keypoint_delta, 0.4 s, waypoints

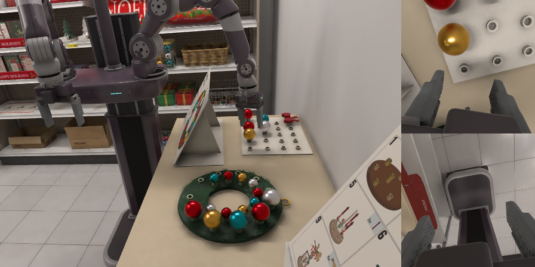R -458 354 831, 0 100 0, -100 0 9, 94. L 155 501 1018, 7 100 -3, 86 -8 -51, 61. Base. Camera 616, -4 46 89, 100 8 0

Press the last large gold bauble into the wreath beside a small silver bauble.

R500500501500500499500500499 L501525546504501515493499494
